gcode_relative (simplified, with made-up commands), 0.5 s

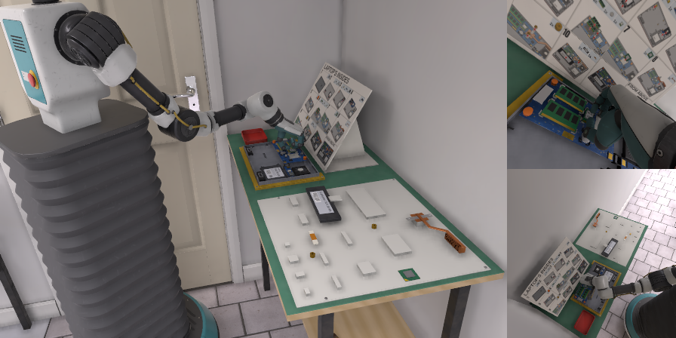R 608 -248 22, 1 0 -100, 81 -58 0, 2, tips 17 34 106, 18 58 108, 6 43 74, -10 40 66, -21 40 59. Base. Camera -406 -1113 642, 61 65 -46, 70 -71 -7

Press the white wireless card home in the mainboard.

G91 G1 X-2.1 Y0.5 Z-16.4 A0.0 B0.0 C0.0 S0.2
M100 (thumb) 0.0 0.9 -0.2
M100 (index) 0.1 2.6 0.4
M100 (middle) -0.1 -0.1 1.4
M100 (ring) 0.2 -0.1 1.6
M100 (little) 0.0 -1.0 1.0
